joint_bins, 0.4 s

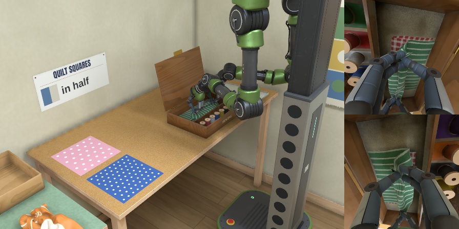R joints -26 -14 109 -25 -52 -146, 449 -90 72, 16 0 -99, -99 0 -16, 0, tips 0 -8 144, 12 4 145, -12 6 145. L joints -27 -12 108 -25 -53 -145, 454 82 72, 15 0 -99, 99 0 15, 0, tips 0 8 141, 12 -1 145, -12 5 142. Torso joints 739. Base. Camera -562 1432 965, 58 -66 -48, -76 -65 -4

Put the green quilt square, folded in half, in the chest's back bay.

133 136 111 129 138 127 0 128 128 128 128 128 128 128 128 128 133 136 111 129 138 127 0 128 128 128 128 128 128 128 128 128 128 128 128 128
